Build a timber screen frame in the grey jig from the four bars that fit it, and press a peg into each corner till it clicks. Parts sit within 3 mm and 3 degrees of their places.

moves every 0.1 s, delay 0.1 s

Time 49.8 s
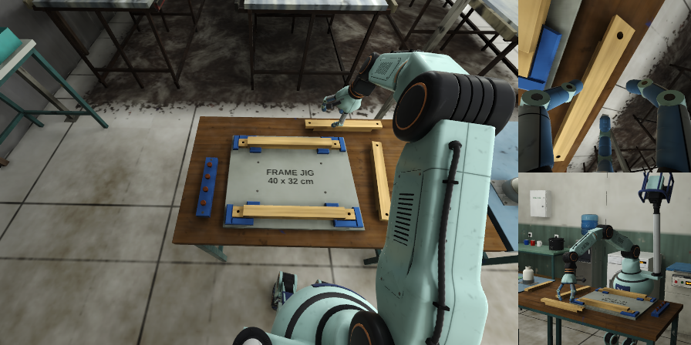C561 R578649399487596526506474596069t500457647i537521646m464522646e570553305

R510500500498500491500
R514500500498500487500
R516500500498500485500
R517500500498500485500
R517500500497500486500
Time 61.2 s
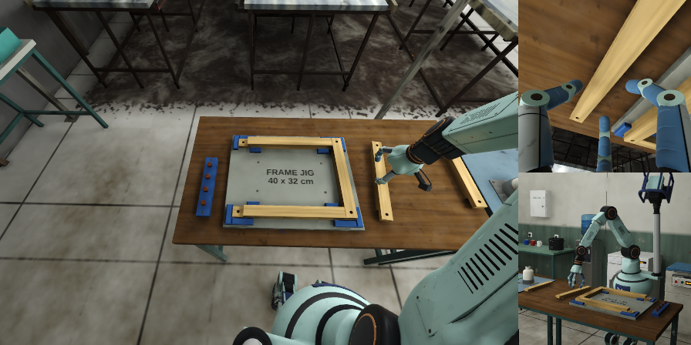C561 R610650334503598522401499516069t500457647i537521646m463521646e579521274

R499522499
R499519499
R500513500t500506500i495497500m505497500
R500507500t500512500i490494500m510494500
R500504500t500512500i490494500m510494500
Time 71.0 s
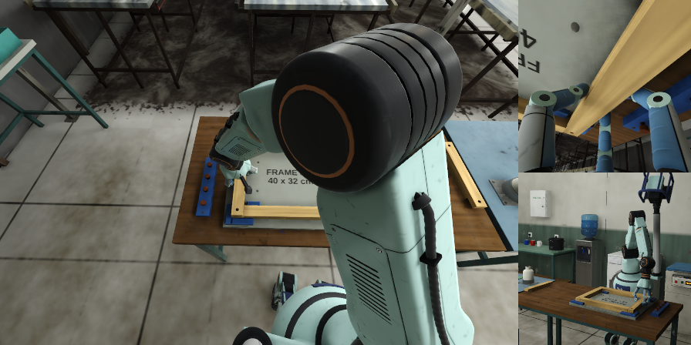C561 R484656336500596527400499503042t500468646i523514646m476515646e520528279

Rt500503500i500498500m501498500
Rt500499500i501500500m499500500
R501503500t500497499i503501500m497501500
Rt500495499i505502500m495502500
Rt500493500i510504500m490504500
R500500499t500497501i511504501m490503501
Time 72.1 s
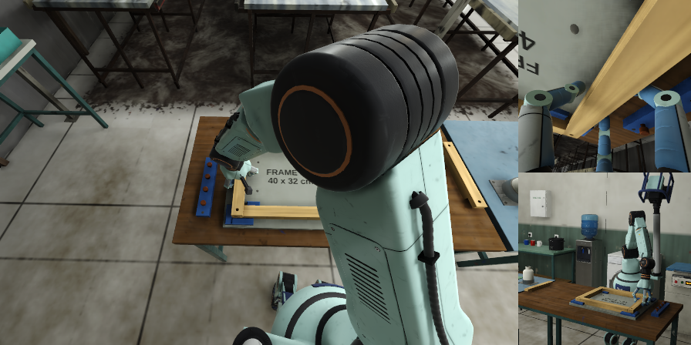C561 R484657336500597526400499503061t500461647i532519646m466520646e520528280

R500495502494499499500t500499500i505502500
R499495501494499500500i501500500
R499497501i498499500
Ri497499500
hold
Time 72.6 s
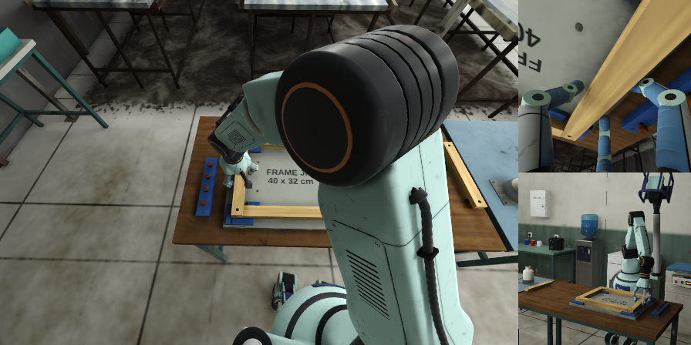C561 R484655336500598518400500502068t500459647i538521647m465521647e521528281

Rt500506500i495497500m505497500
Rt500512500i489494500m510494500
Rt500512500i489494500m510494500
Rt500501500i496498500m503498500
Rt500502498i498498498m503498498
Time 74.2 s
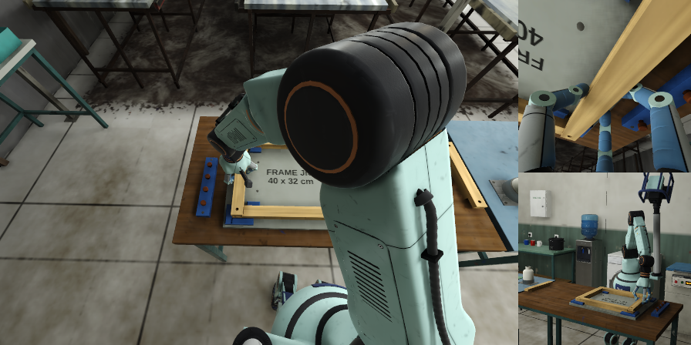C561 R484653336500598518400500502043t500467646i524515645m477515645e521527280

R499491499501500501500i498493498m502493498
R499493498
hold
Rt500510497i493496498m506496498
hold
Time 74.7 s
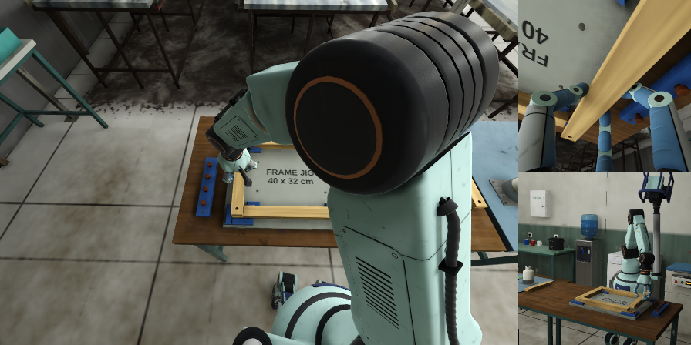C561 R483649336499598519400499502043t500467647i524514645m477514645e523525278

hold
R499503500i497495498m505493498
R498506500499501499500
R498507500
R499506501499500500500t500510497i499494498m502493498
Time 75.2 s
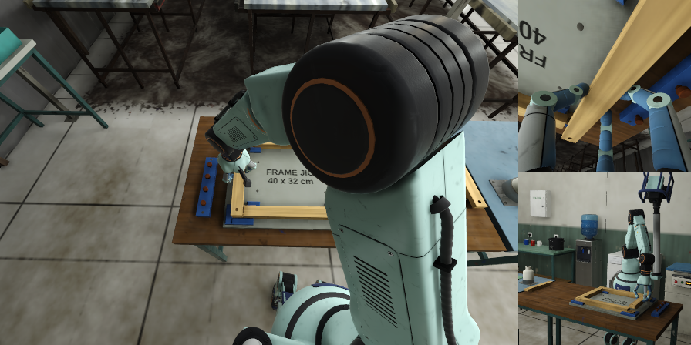C561 R483651336500598518400499502040t500467647i521515645m479515645e522526278

R501504503
R501502504501501500500
R500501504502501500500
R500502502503500500500
R500503501503500500500
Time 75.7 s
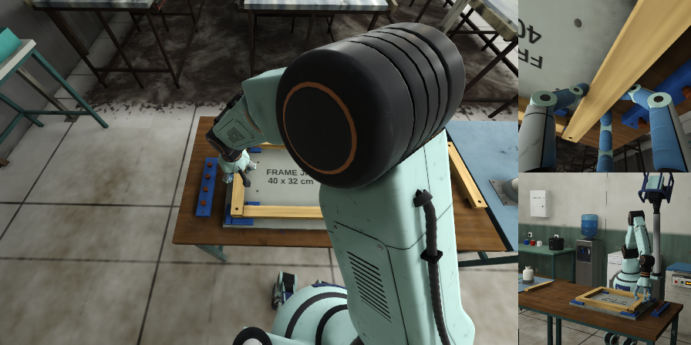C561 R483653337500598518400499503040t500467647i522514644m479515645e521528280

R501503499503500500500
R503502498i499494499m501492498
R504500497500499500500
R503501498
R501503498
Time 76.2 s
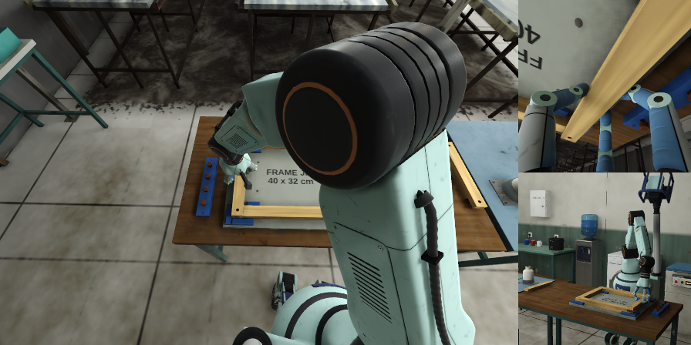C561 R484654337499598522400499502040t500467647i521515644m478515645e521527280

R500506499
R500507499i501494500
R500505498
hold
Ri502493499
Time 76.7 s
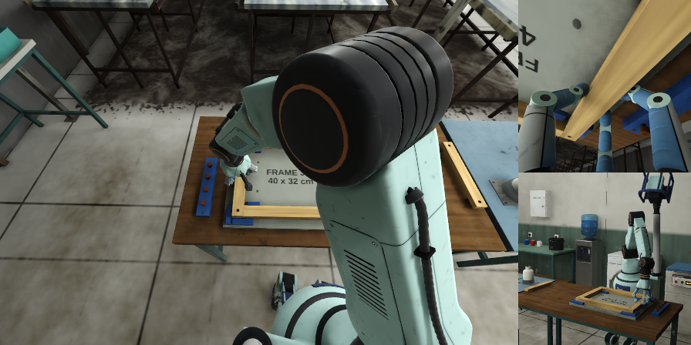C561 R484657337500598522400499502040t500467647i521515645m478514645e520529281

hold
Rt500508498i501497500m502495499
R501500499t500503499i501498500m501498499
R501499499t500499500i501501500m499501500
Rt500497500i503501500m497501500
Rt500495500i505502500m495502500
Rt500493500i511504501m491503501
R500500500t500497500i511503501m490503501
Ri507502501m494502501
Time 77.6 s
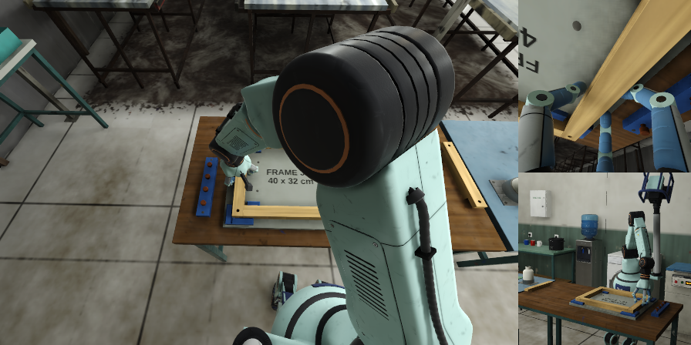C561 R484656337500598522400499502051t500462647i526518645m473517645e520529281

hold
R500499500t500501500i501500501
R500493500
R499484499
R497473497498500500500
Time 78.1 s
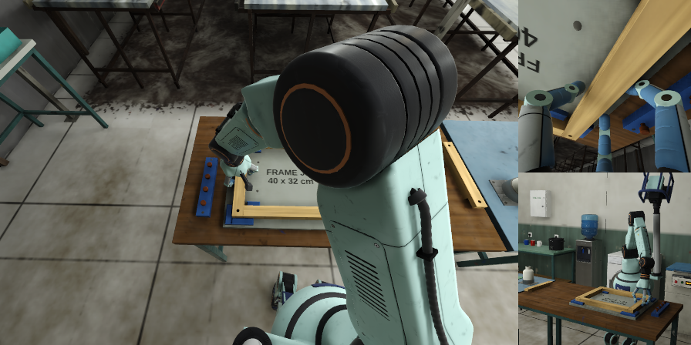C561 R484655337500598522400499502061t500461647i533520647m467519646e521528280

R493466493494500500500t500506500i495497500m504497501
R483472484489500500500t500512500i490494500m510494501
R474485476486499501500t500512500i489494500m510494500
R468495470489499501500t500503499i496498499m504498499
R465499466493500501500t500507498i492495497m508495497
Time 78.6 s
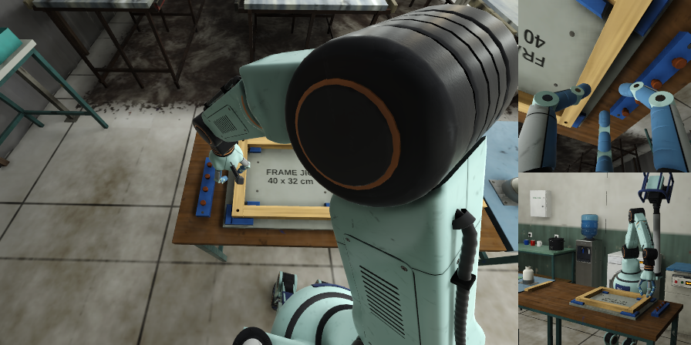C561 R477642330499600509400499502042t500471647i526515647m474515647e522524275

R465501465497500500500t500502499i498498499m503499499
R465502465499500499500t500506499i494496499m506496499
R470509470498500499500t500506498i493496497m508496497
R478516478497499499500t500498501i502502501m498501501
R488517488t500497502i503502502m496502502
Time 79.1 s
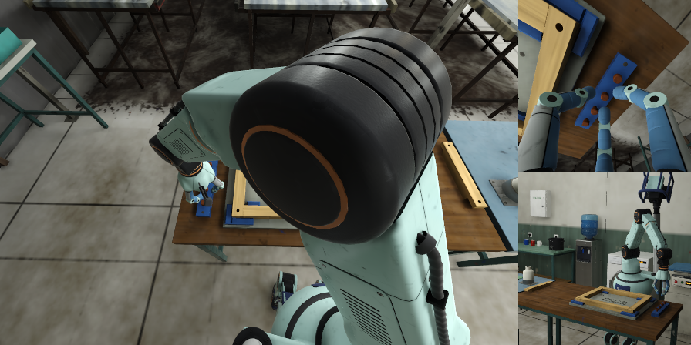C561 R459643312500600502400500502026t500478645i518510645m482510645e512525270

R495513496499500500500t500496502i505503503
R499507499m498501501
hold
hold
hold
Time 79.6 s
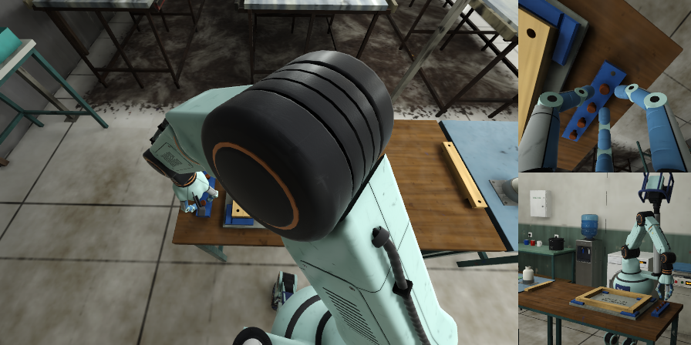C561 R455649309501600500400501502034t500475647i521513647m479512647e508528271

R500505500
R500510500
R500513500
R500514500
R500511500
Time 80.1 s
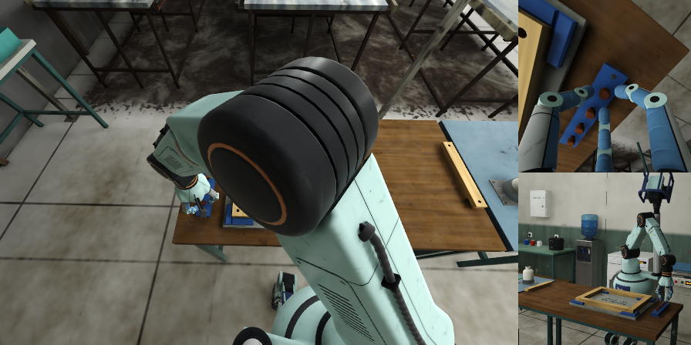C561 R455653308501600500400501502034t500475647i522513647m479512647e507530272

R501507500
hold
hold
Rt500506500i495497500m505497500
Rt500512500i490494500m510494500
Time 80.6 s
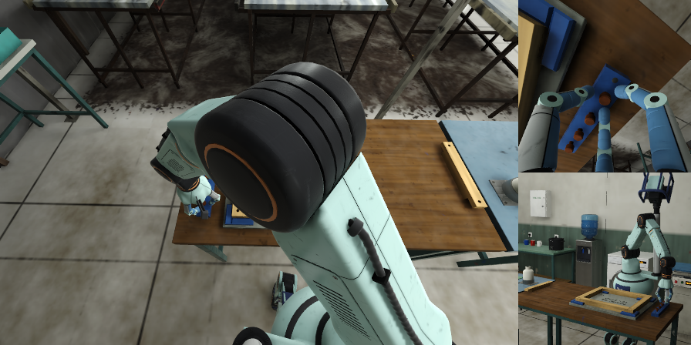C561 R456656308500600500400500502033t500475647i521513647m479512647e505532273

Rt500512500i489494500m510494500
Rt500502499i497498499m503499499
Rt500505497i492495496m508496496
Rt500510495i487492492m513493492
Rt500513494i484491490m516491491
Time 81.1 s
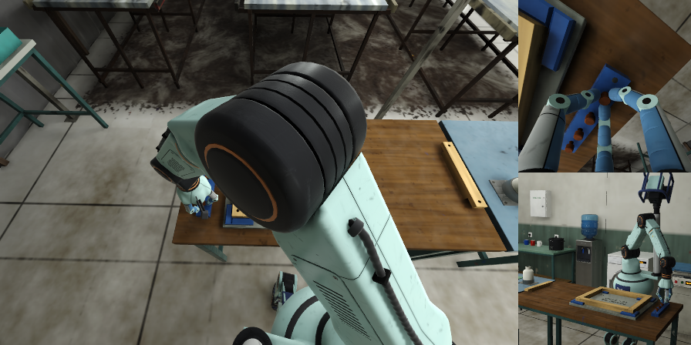C561 R456656308500600500400500502014t500485646i513507646m487508646e506532273

hold
hold
R500493500
R500484500
R503471499
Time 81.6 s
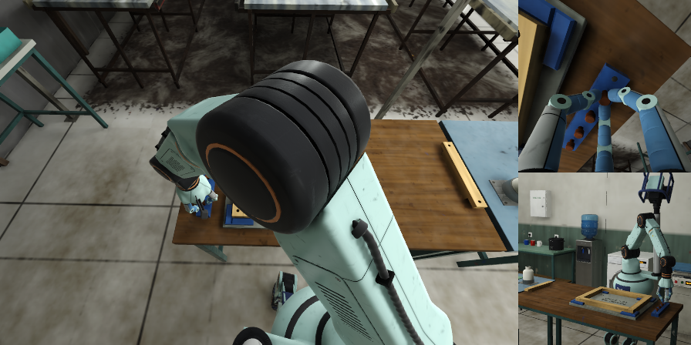C561 R456654308500600500400500502012t500486646i512507646m487507646e506531273

R510463498
R524467495
R536477491
R544488489
R546496489
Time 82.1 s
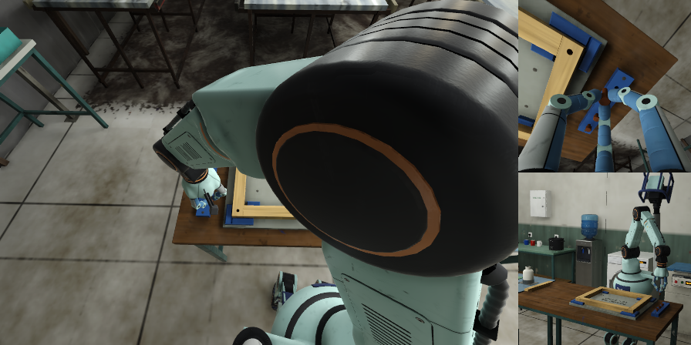C561 R467639306500600501400500502012t500486646i512507646m487507646e517520266

R543502490
R535505492
R522509495
R509510498
R502508500
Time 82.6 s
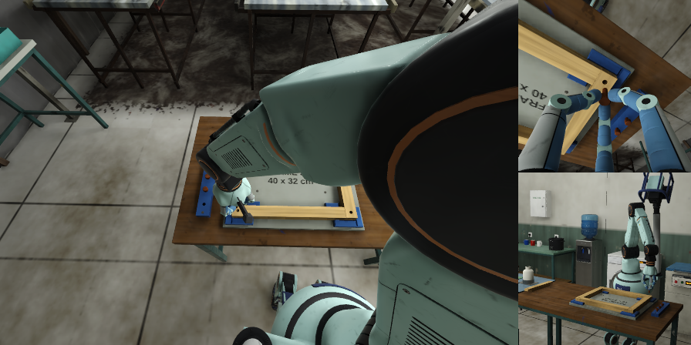C561 R485641301500600500400500502012t500486646i512507646m487507646e528514262

hold
R500500500
hold
hold
R499504500502500499500i486492492
R499507499503500499500
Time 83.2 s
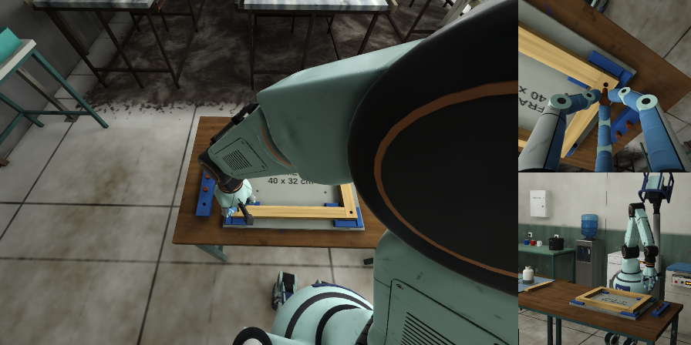C561 R485642301500600500400500502012t500486646i512507646m487507646e528514263

R499508499502500500500
R500507499
R500508500
R500509500
R500510500
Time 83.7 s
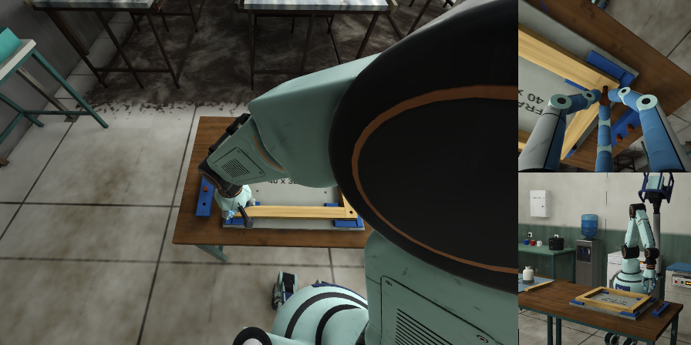C561 R485646301501600503400501502012t500486646i512507646m487507646e526515264

R500514500
R500517500
R500514501i487492492
R500508500
R500506500
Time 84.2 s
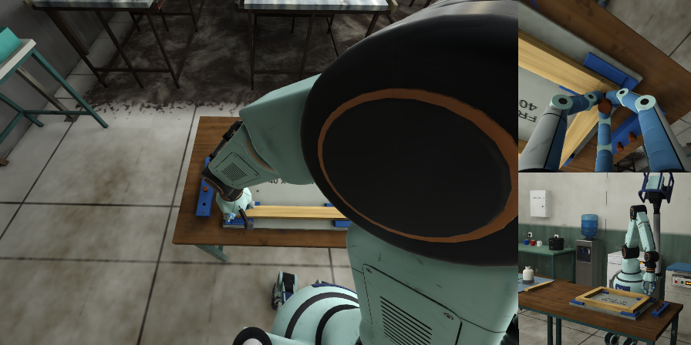C561 R485652301501600503400501502004t500490644i509506644m492504643e523518267

R500506500
Rt500507497i489493494
hold
hold
R500502499499500500500
R500498499497500501500t500505498i491494496m507496496
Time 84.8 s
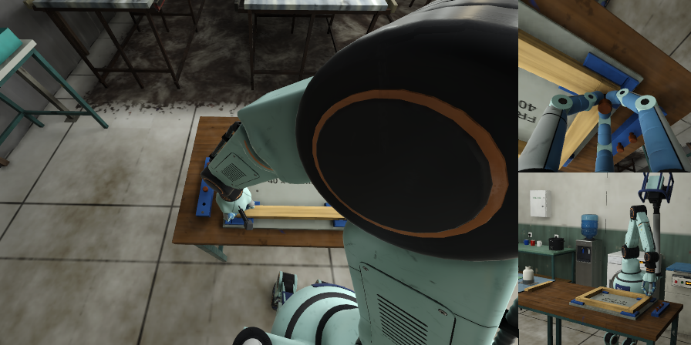C561 R485652301501600503400501502004t500490644i509506644m492505643e523518268

R500498499497500501500t500502499i497498499m503499499
Rt500499499i501501499m499501500
Rt500498499i502501499m498501500
hold
hold
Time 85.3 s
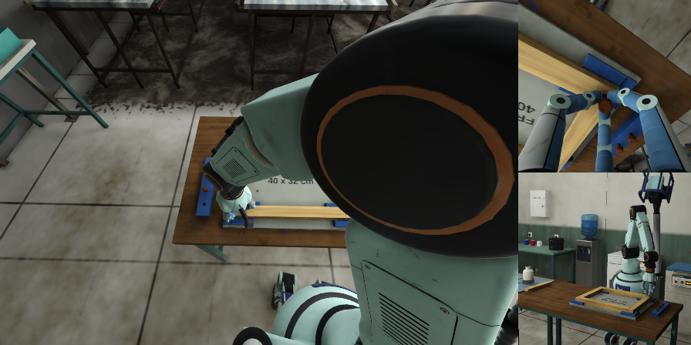C561 R485651301500600500400500502008t500487644i511507644m491505644e523518268

hold
hold
hold
hold
R501498500
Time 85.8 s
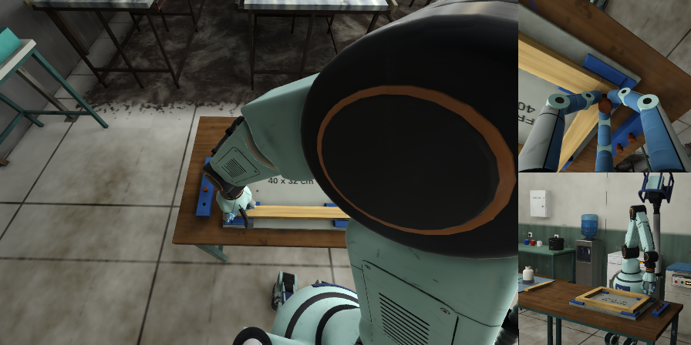C561 R485651301500600500400500502009t500487644i511507644m490506644e523518268

R501495500500499500500
R500493500t500499501i501501501m498501501
R500493500t500497502i503501502m496502502
R500495500t500496502i504502502m495503502
Rt500496502m496503502
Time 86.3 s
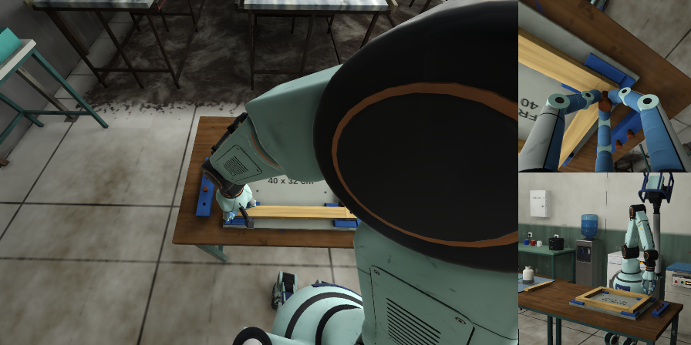C561 R485648301500600500400500501013t500485645i513508645m488507645e525517266

Rt500497501i503502501m497502501
Rt500498501i502501501
hold
Rt500499500
hold
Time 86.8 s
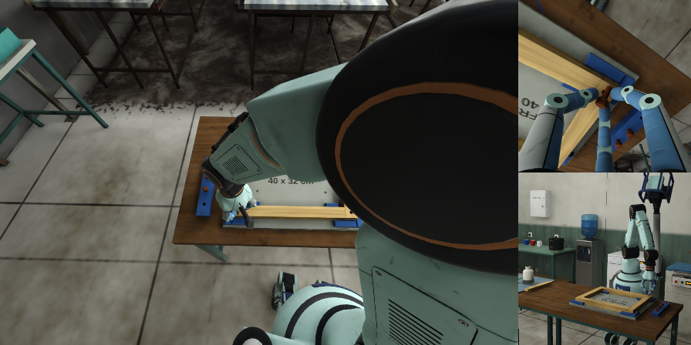C561 R485648301500600500400500501021t500482647i516509646m484509646e525517266

Rm499500500
hold
hold
hold
Rt500502500i498499500m501500500
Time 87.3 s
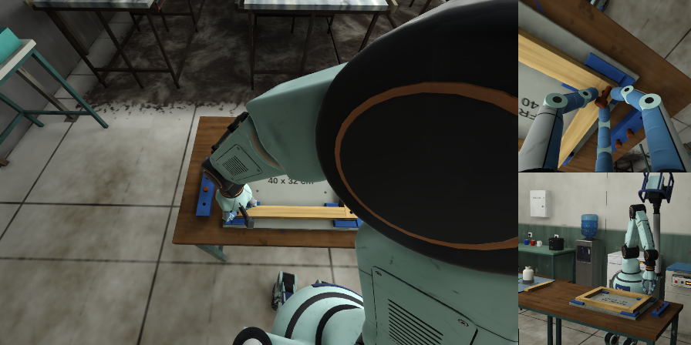C561 R485648301500600500400500501021t500481646i516509647m484509646e525517266

Rt500504500i496498500m504498500
hold
Rt500504500i496497500
Rt500501500i498498500m500500501
Rt500503499i496497498m504498498
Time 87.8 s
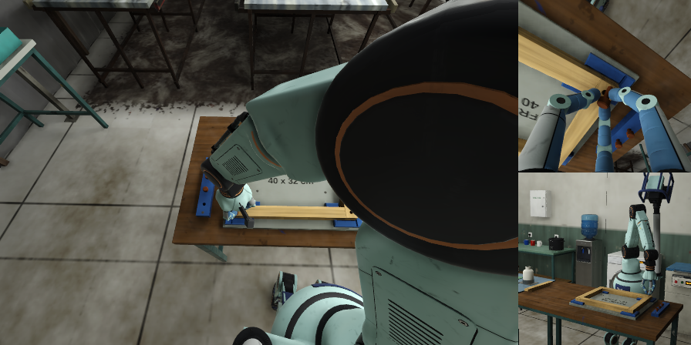C561 R485648301500600500400500501015t500485647i513508647m486508647e525517266

Rt500505498i493496496m507496496
hold
Rt500505498i494496497m506496497
Rm503498499
hold
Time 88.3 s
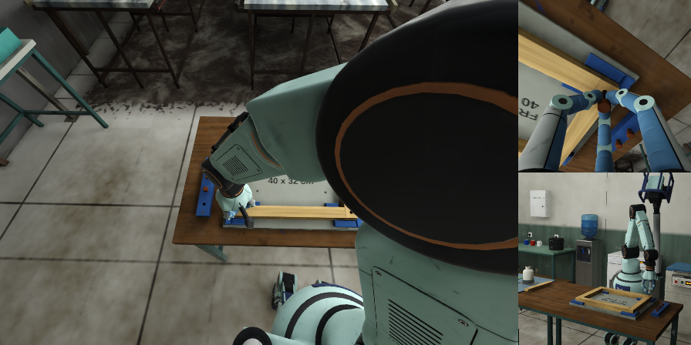C561 R485648301500600500400500501006t500488645i509505645m490505644e525517266

hold
R500501499503500502500
R500501499506501505500
R500501499506500505500
hold
